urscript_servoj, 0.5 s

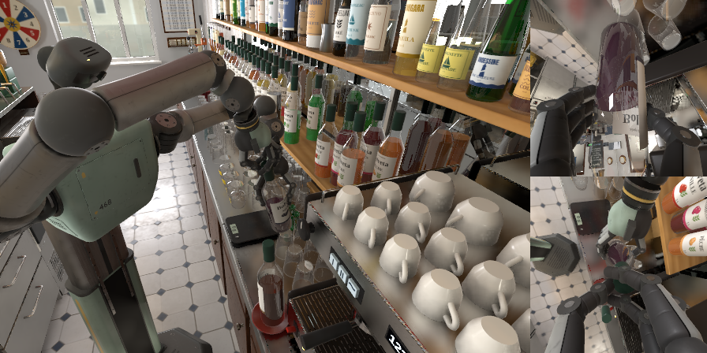R joints 130 -5 -91 81 -66 33 153, 452 221 449, 9 36 -93, 78 55 29, 27, tips 0 -14 143, 23 -10 139, 0 31 147, -23 -12 139. L joints 59 86 -42 126 -68 19 -30, 464 286 291, 30 -53 -79, 95 27 18, 62, tips 0 42 145, 23 -38 147, 0 -38 146, -23 -37 146. Torso joints 905. Camera 776 -425 850, -38 77 -52, 90 44 0
servoj([2.2652, -0.0826, -1.5851, 1.4120, -1.1551, 0.5820, 2.6723]) # right
rq_move(200) # right
set_thumb([0.000, -0.014, 0.143]) # right
set_index([0.023, -0.010, 0.139]) # right
set_middle([0.000, 0.031, 0.147]) # right
set_ring([-0.023, -0.012, 0.139]) # right
servoj([1.0278, 1.4972, -0.7386, 2.2054, -1.1879, 0.3348, -0.5188]) # left
rq_move(130) # left
set_thumb([0.000, 0.042, 0.145]) # left
set_index([0.023, -0.038, 0.147]) # left
set_middle([0.000, -0.038, 0.146]) # left
set_ring([-0.023, -0.037, 0.146]) # left
set_torso([0.905])

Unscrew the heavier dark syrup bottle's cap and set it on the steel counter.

servoj([2.3739, -0.0779, -1.7437, 1.4466, -0.9515, 0.6893, 1.8980]) # right
rq_move(255) # right
set_thumb([0.000, 0.009, 0.131]) # right
set_index([0.023, -0.011, 0.139]) # right
set_middle([0.000, -0.002, 0.136]) # right
set_ring([-0.023, -0.013, 0.139]) # right
servoj([1.0272, 1.5029, -0.7377, 2.2142, -1.1839, 0.3304, -0.5337]) # left
rq_move(159) # left
set_thumb([0.000, 0.008, 0.135]) # left
set_index([0.023, -0.017, 0.142]) # left
set_middle([0.000, -0.018, 0.143]) # left
set_ring([-0.023, -0.017, 0.142]) # left
set_torso([0.907])
